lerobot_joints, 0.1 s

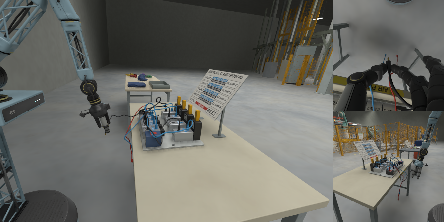R joints -9 32 2 139 2 -6 -99, 540 91 872, 25 6 -97, -29 96 -2, 6, tips 0 -14 175, 30 95 176, 0 15 178, -30 94 176. Torso joints 550. Base. Camera 681 -839 1309, 24 92 -32, 97 -23 5
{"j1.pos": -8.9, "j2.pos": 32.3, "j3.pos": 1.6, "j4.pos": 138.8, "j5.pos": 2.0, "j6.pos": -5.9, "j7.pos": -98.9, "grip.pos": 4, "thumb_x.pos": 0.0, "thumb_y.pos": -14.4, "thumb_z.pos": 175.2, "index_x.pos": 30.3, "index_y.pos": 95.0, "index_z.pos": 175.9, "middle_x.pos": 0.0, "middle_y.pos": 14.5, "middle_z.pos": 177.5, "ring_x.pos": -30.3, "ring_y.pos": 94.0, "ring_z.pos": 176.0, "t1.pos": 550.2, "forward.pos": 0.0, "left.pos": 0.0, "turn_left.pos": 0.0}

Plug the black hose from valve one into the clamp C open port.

{"j1.pos": -4.5, "j2.pos": 25.0, "j3.pos": 4.8, "j4.pos": 137.6, "j5.pos": -0.3, "j6.pos": 2.5, "j7.pos": -99.2, "grip.pos": 0, "thumb_x.pos": 0.0, "thumb_y.pos": 17.9, "thumb_z.pos": 156.4, "index_x.pos": 30.3, "index_y.pos": 94.9, "index_z.pos": 175.9, "middle_x.pos": 0.0, "middle_y.pos": -33.1, "middle_z.pos": 146.1, "ring_x.pos": -30.3, "ring_y.pos": 94.0, "ring_z.pos": 175.9, "t1.pos": 550.2, "forward.pos": 0.0, "left.pos": 0.0, "turn_left.pos": 0.0}
